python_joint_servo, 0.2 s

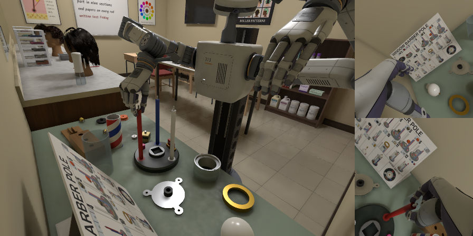R joints 114 23 -106 98 75 -64 72, 592 -9 221, 1 2 -100, 98 18 1, 8, tips 15 31 125, 17 63 125, 7 45 69, -10 42 61, -22 41 56. L joints 110 68 -71 99 91 -91 20, 520 360 383, 0 0 -100, -98 20 0, 96, tips 15 12 123, 21 -106 124, 4 -106 125, -13 -107 122, -28 -104 102. Torso joints 573. Base. Camera 932 446 470, -69 -58 -44, -66 75 5
right.servo_j([1.981, 0.400, -1.851, 1.711, 1.314, -1.119, 1.251])
right.gripper.move(0.008)
right.move_thumb(0.015, 0.031, 0.125)
right.move_index(0.017, 0.063, 0.125)
right.move_middle(0.007, 0.045, 0.069)
right.move_ring(-0.010, 0.042, 0.061)
right.move_little(-0.022, 0.041, 0.056)
left.servo_j([1.914, 1.193, -1.235, 1.725, 1.580, -1.587, 0.353])
left.gripper.move(0.096)
left.move_thumb(0.015, 0.012, 0.123)
left.move_index(0.021, -0.106, 0.124)
left.move_middle(0.004, -0.106, 0.125)
left.move_ring(-0.013, -0.107, 0.122)
left.move_little(-0.028, -0.104, 0.102)
torso.move(0.573)
base.move(0.000, 0.000, 0.000)

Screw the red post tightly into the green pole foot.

right.gripper.move(0.002)
right.move_thumb(0.004, 0.036, 0.125)
right.move_index(0.028, 0.059, 0.125)
right.move_middle(0.007, 0.045, 0.068)
right.move_little(-0.021, 0.041, 0.055)
